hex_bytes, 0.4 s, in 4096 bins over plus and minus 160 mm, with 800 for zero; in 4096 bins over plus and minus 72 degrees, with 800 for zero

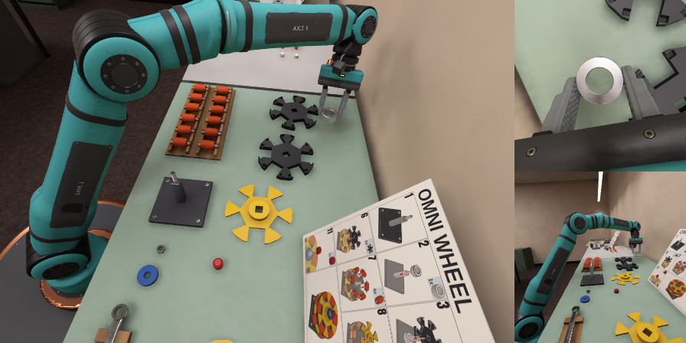R 240 493 604, -8 93 -35, -97 0 23, 45. Camera 581, 4 80 60, 100 -5 0

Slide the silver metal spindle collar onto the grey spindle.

B99AD289C76D7FC984AC6
